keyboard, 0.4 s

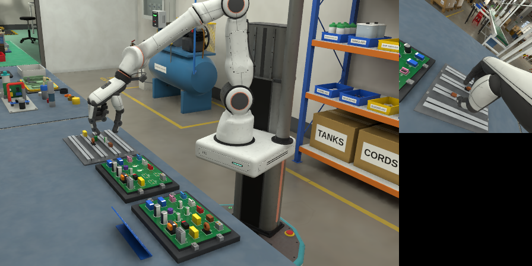R -336 522 1431, 1 100 -1, -88 0 -47, 26, tips 22 33 176, 22 100 178, 9 62 105, -14 57 94, -30 55 85. Base. Camera 605, 1 35 94, 100 -3 0

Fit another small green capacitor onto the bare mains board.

> a13 f10 w34
